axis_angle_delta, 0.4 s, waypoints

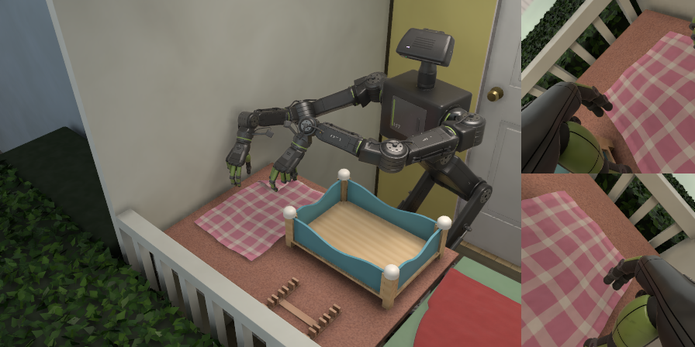R 649 -311 114, 0 1 -100, 88 47 1, 74, tips 15 2 124, 24 91 125, 7 92 125, -10 41 66, -21 39 59. L 598 -100 188, 1 1 -100, -100 -3 -1, 74, tips 15 -2 125, 24 -91 125, 6 -92 126, -10 -40 66, -21 -39 59. Base. Camera 1439 1123 1281, -42 -70 -58, -83 56 -6

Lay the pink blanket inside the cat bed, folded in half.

right position: -0.1 0.2 -0.9; rotation: -0.23 -0.92 -0.33 0.2; gripper: 7.4; thumb: 0.0 0.0 0.0; index: 0.0 0.0 0.0; middle: 0.0 0.0 0.0; ring: 0.0 0.0 -0.1; little: 0.0 0.0 0.0
left position: 0.6 -0.3 -8.0; rotation: -0.08 -0.24 0.97 0.5; gripper: 7.5; thumb: 0.0 0.0 0.0; index: 0.0 0.0 0.0; middle: 0.0 0.0 0.0; ring: 0.0 0.0 0.0; little: 0.0 0.0 0.0
base: 0.0 0.0 0.0
